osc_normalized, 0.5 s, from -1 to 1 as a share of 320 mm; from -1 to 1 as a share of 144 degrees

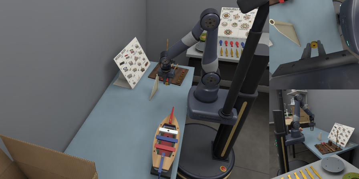R 334 -18 917, -9 -13 -99, -98 17 7, 24. Base. Camera 234 1110 1788, 23 -74 -64, -97 -26 -4

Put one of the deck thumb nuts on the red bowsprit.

[-0.073, 0.341, 0.022, 0.035, 0.041, 0.300, 1.00, 0.000, 0.000, 0.000]
